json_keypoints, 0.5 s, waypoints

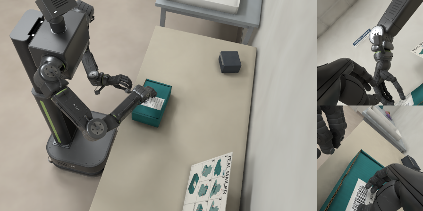R 463 18 903, 0 0 -100, 25 97 0, 30, tips 13 18 104, 18 61 105, 3 61 105, -10 61 102, -23 64 92. L 359 23 947, 90 -5 -44, -44 2 -90, 14, tips 13 -26 104, 18 -53 105, 3 -53 105, -11 -53 102, -23 -55 92. Base. Camera 677 -943 2373, -8 53 -84, 97 23 6
{"right": {"points": [463.1, 17.8, 1023.1, 456.4, -6.2, 903.0, 468.9, 42.7, 903.1], "thumb": [12.7, 18.0, 104.5], "index": [18.0, 61.1, 105.5], "middle": [3.2, 60.9, 105.1], "ring": [-10.4, 61.4, 102.4], "little": [-23.1, 63.6, 91.6]}, "left": {"points": [251.8, 28.4, 999.4, 351.8, 22.9, 931.3, 366.8, 22.3, 961.8], "thumb": [12.8, -26.1, 104.4], "index": [17.6, -52.7, 105.5], "middle": [3.3, -52.9, 105.4], "ring": [-10.8, -52.9, 102.3], "little": [-22.7, -54.7, 91.8]}, "base": [0.0, 0.0, 0.000]}

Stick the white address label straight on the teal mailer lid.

{"right": {"points": [467.0, 30.6, 1005.6, 460.4, 6.5, 885.6, 472.9, 55.4, 885.7], "thumb": [12.9, 18.0, 104.5], "index": [17.3, 60.7, 106.0], "middle": [3.2, 60.8, 105.1], "ring": [-10.4, 61.3, 102.4], "little": [-23.1, 63.4, 91.6]}, "left": {"points": [251.8, 28.7, 999.3, 351.9, 23.2, 931.1, 366.9, 22.6, 961.7], "thumb": [12.7, -26.3, 104.4], "index": [17.7, -53.1, 105.6], "middle": [3.2, -52.2, 104.6], "ring": [-10.5, -52.6, 102.0]}, "base": [0.1, 0.0, 0.000]}
